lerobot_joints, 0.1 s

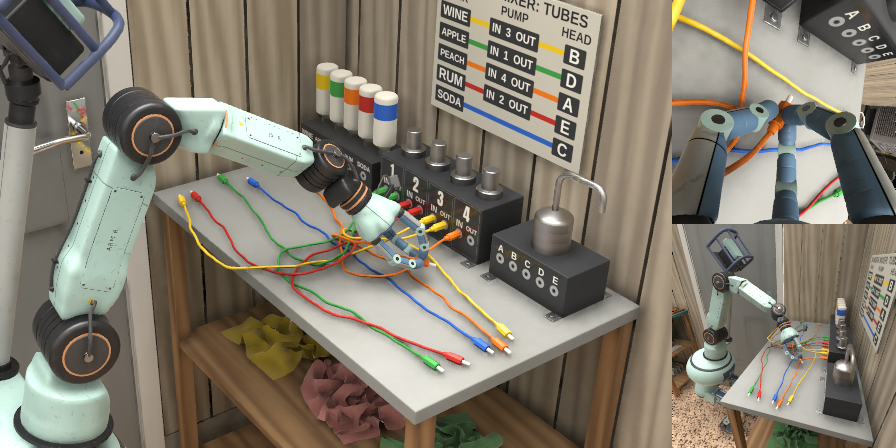R joints 5 3 103 -53 31 136, 588 -157 57, 55 -47 -69, -31 -88 36, 7, tips 0 -15 147, 6 3 144, -9 9 146. Torso joints 20. Base. Camera -453 -1343 975, 51 71 -48, 82 -58 1
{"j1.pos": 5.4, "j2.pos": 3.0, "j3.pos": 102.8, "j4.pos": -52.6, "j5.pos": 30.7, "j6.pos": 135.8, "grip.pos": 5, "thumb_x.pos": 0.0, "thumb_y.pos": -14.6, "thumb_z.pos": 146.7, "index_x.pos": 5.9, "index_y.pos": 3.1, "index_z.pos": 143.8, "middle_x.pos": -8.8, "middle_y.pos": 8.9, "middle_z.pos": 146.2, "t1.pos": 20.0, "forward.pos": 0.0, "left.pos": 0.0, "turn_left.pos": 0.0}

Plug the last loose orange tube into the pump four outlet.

{"j1.pos": 5.6, "j2.pos": 1.5, "j3.pos": 105.2, "j4.pos": -53.6, "j5.pos": 30.1, "j6.pos": 136.9, "grip.pos": 0, "thumb_x.pos": 0.0, "thumb_y.pos": -6.6, "thumb_z.pos": 142.7, "index_x.pos": 2.0, "index_y.pos": 1.2, "index_z.pos": 141.7, "middle_x.pos": -0.9, "middle_y.pos": 0.9, "middle_z.pos": 141.2, "t1.pos": 20.0, "forward.pos": 0.0, "left.pos": 0.0, "turn_left.pos": 0.0}
